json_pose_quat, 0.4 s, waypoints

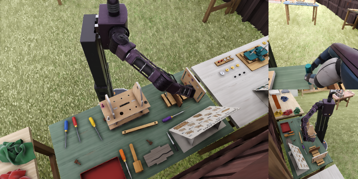R 396 -231 236, -57 8 -82, 11 99 2, 1, tips 13 31 104, 14 50 105, 5 38 53, -9 36 47, -18 35 43. Base. Camera 112 -837 1300, 3 49 -87, 100 -5 1
{"arm": {"position": [0.396, -0.231, 0.236], "rotation": [0.300, -0.051, -0.952, -0.028], "gripper": 0.001, "thumb": [0.013, 0.031, 0.104], "index": [0.014, 0.050, 0.105], "middle": [0.005, 0.038, 0.053], "ring": [-0.009, 0.036, 0.047], "little": [-0.018, 0.035, 0.043]}, "base": [0.000, 0.000, 0.000]}

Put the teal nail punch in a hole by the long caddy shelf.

{"arm": {"position": [0.262, -0.188, 0.310], "rotation": [0.363, 0.136, -0.921, 0.043], "gripper": 0.000, "thumb": [0.015, 0.047, 0.098], "index": [0.016, 0.035, 0.099], "middle": [0.005, 0.037, 0.054], "little": [-0.018, 0.034, 0.044]}}
